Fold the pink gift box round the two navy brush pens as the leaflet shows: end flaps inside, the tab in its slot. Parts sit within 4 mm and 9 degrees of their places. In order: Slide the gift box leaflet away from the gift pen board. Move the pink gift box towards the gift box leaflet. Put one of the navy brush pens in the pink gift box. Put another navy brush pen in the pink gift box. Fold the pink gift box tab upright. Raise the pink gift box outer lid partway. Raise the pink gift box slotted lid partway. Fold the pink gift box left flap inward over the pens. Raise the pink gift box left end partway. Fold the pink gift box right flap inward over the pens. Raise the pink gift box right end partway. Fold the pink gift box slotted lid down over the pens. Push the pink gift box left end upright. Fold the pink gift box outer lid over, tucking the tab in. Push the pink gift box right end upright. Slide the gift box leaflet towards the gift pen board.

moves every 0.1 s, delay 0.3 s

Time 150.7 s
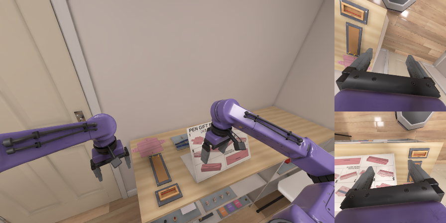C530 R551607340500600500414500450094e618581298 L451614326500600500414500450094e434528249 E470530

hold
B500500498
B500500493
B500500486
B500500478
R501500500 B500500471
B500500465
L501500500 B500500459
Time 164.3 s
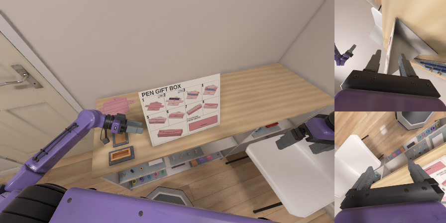C552 R608600290500600500401500514094e636573216 L471632327590543505471550582050e380613251 E508552

L501493489500507496500e486473507
L502491486500508495500e483463510
L502489485500508493500e482452513
L502488486500507493500e483445515
L502488490499505494500e487439520
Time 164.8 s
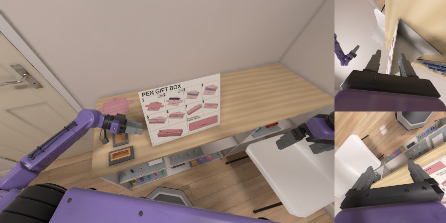C552 R608600290500600500401500514094e636573216 L472630324591541501476550583050e378608252 E508552

L502491495499503495500e492435524
L502495501498500497500e497432529
L501499506499497499500e505433530
L500505510499494502500e511437530
L499509513500493505500e515443528
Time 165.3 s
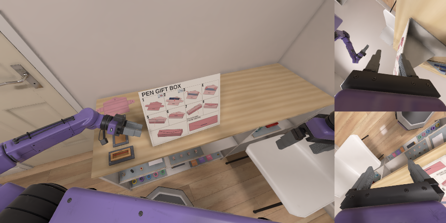C552 R608599290500600500401500514094e636573216 L473625320594533493488553584050e371586259 E508552

L498513514500492507500e519451528
L497514513501493507500e519460524
L496513511501494507500e517469519
L496510508501496506500e513478513
L497506505e509487508
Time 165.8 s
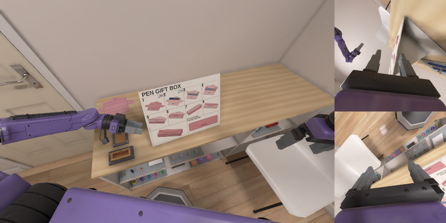C552 R608600290500600500401500514094e636573216 L472628324593537501478552582050e375561271 E508552

L499503502
hold
hold
hold
L509499502
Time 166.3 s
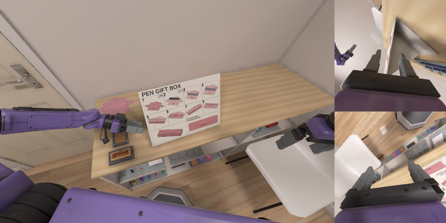C552 R608599290500600500401500514094e636573216 L471631327590543505471550582050e381552277 E508552

L518499506500499500500
L528500510
L532500512
L531500511
L525499509
L516499505
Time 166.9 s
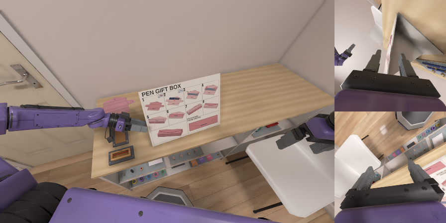C552 R608599290500600500401500514094e636573216 L477631329590543506471550582050e382552280 E508552

hold
hold
hold
L500500500
hold
